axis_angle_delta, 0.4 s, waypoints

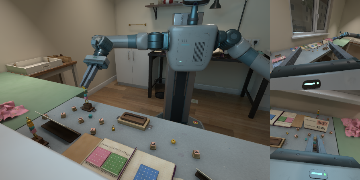R 492 -593 922, 74 -27 -62, -35 -94 0, 13. L 541 299 1092, 42 -91 -7, -88 -42 22, 128. Base. Camera 1091 -286 1192, -89 -9 -44, -9 100 -3

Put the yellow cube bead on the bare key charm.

right position: -0.3 -0.5 -0.5; rotation: -0.54 0.69 -0.49 0.1; gripper: 0.9
left position: 0.0 0.0 0.0
base: 0.0 0.0 0.0
